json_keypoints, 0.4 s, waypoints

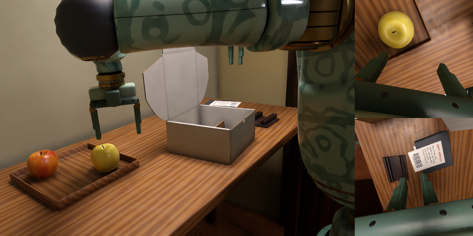R 550 -125 246, 1 1 -100, 93 37 1, 25. L 463 407 123, -1 -1 -100, -40 -92 1, 92. Base. Camera -177 661 352, 79 -54 -29, -58 -81 -6
{"right": {"points": [548.4, -126.2, 366.0, 528.7, -132.8, 245.7, 570.4, -116.3, 246.3]}, "left": {"points": [465.1, 407.8, 242.9, 441.1, 355.8, 123.6, 485.7, 458.3, 122.3]}, "base": [0.0, 0.0, 0.000]}

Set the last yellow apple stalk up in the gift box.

{"right": {"points": [548.4, -126.2, 366.0, 528.7, -132.9, 245.7, 570.3, -116.3, 246.3]}, "left": {"points": [514.4, 434.8, 228.4, 491.4, 383.7, 108.5, 535.9, 486.3, 108.4]}, "base": [0.0, 0.2, 0.000]}
